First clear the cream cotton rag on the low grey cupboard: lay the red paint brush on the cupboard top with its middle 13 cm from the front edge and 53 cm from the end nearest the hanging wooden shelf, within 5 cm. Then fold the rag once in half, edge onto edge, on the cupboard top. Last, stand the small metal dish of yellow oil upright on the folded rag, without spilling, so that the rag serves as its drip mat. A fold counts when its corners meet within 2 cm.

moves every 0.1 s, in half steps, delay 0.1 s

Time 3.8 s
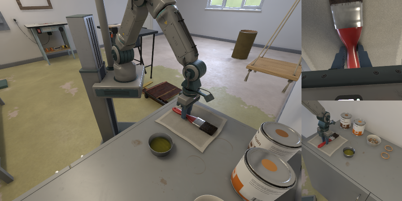C536 R539614372500600500427500432038e493493414

R500500500500500500477
hold
hold
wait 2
R493468495
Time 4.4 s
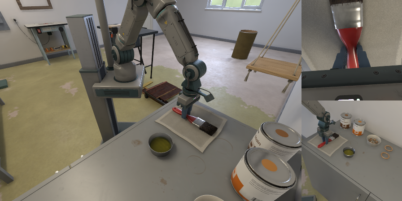C536 R539614372500600500427500432023e493493414

R482438486
R454426460
R426440437
R406464417
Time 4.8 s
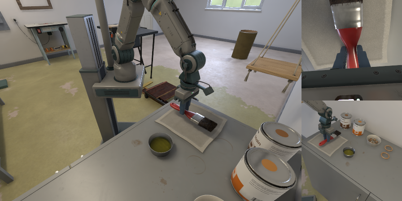C536 R533603367500600500427499432023e488489417

R398486414
R396500413
R397502410
R395500411499500498500
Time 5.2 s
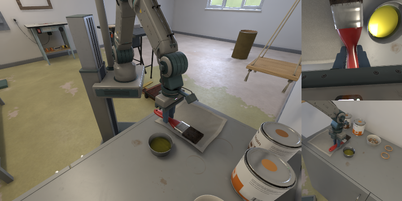C536 R513600349500600500427500432023e478488412

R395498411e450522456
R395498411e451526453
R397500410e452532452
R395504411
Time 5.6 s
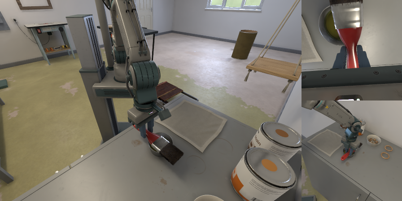C536 R491600331500600500427500432023e469493403

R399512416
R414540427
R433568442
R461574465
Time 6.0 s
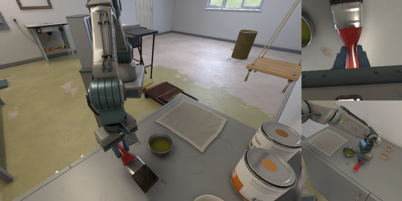C536 R472605315500600500427500432023e460501392

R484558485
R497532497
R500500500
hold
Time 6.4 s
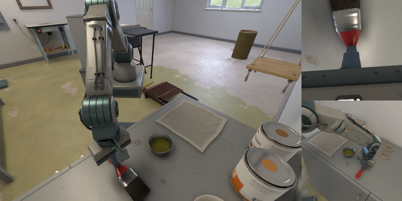C536 R468612312500600499427500432000e458508387

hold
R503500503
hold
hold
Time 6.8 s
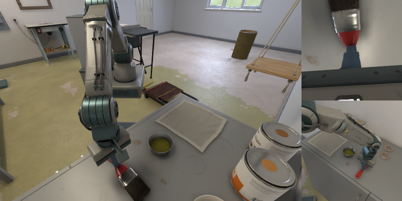C536 R468612311500600500427500432000e458508387

R501500502500500500540
R501500502500500500540
R501500502500500500540
R500500500500500500517
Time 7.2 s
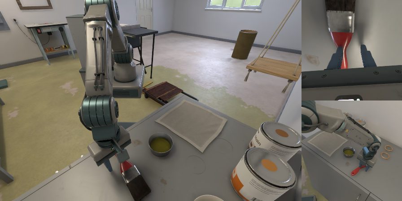C536 R468612312500600500427500432049e458508387

R500500500
hold
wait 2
R503482503500508500500
R505468509500516500500
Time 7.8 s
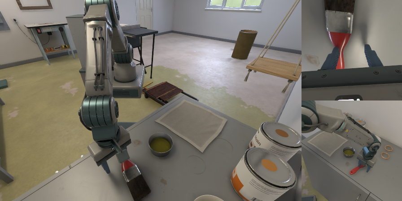C536 R469612312500600500427500432056e458508387

R514470525500522500500
R522490540500524500500
R522516537500518500500
R514536522
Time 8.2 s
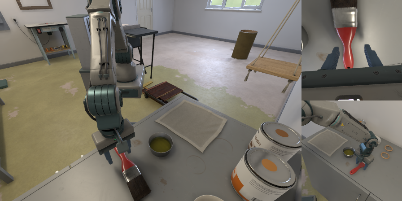C536 R472608317500600500417500444056e461503391

R505542509
R503534503
R501516502500500500500
hold
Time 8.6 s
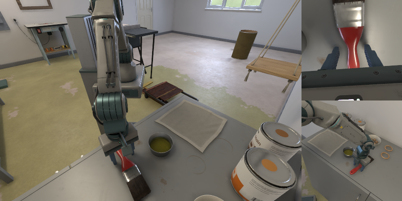C536 R473615319500600500416500445056e462504390

hold
R500500500500500500460
R500500500500500500460
R500500500500500500460
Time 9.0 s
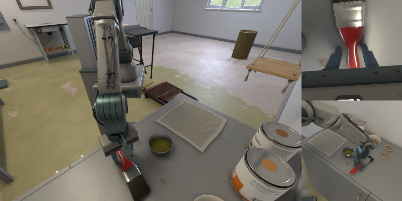C536 R473615319500600500416500445029e462505390

R500500500500500500490
R500500500500500500490
R500500500500500500490
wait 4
R496482493500494500500
R492470485500486500500
R486478469500482500500
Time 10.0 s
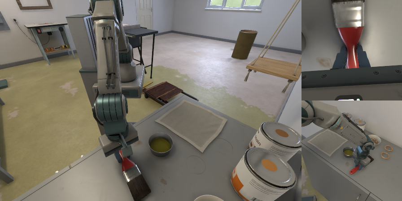C536 R473614319500600500417500444023e462505390

R483502462500482500500
R485520468
R494522484
R500514494
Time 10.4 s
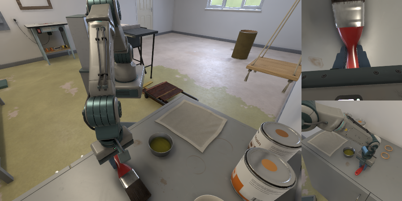C536 R470613312500600500424500436023e460508387

hold
hold
hold
R498500501500500500519
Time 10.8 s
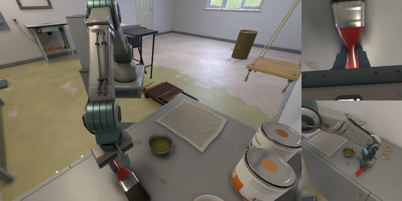C536 R470615311500600500424500436023e460510386

hold
hold
hold
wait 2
R504470502500498500500
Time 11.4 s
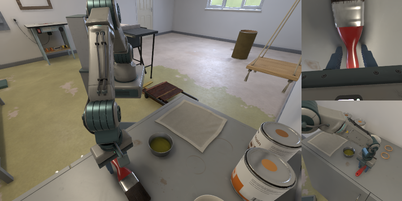C536 R469615311500600500424500436042e460510386

R509440508
R532420525500498500500
R555424545500498500500
R581450562
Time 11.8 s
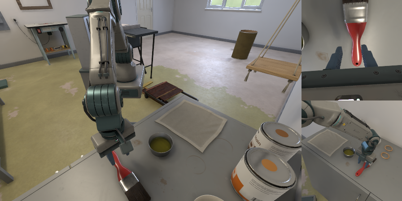C536 R474604315500600500424500435042e461504390

R593480573500498500500
R601500579
R601502579501496502500
R600502580
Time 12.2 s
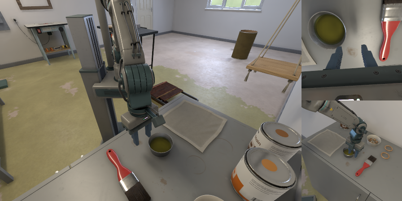C536 R493599329500600500425500434042e468495400

R600502580e535480533
R600502577502498499500
R600500577502496499500
R601502579
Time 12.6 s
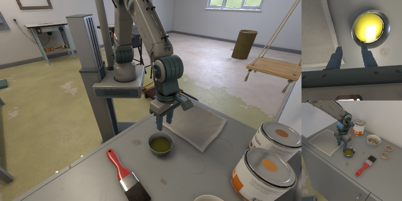C536 R513600345500600500427500432042e476491407

R603502580500498500500
R600502580500498500500
R598502579500496500500
R600502577
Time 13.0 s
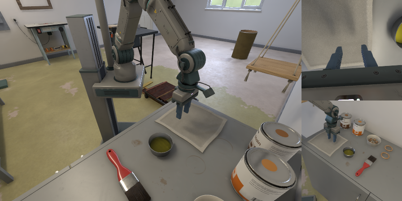C536 R534600361500600500428500431042e485489414

R601504579
R600512577500498500500
R593524573500496500500
R573550556
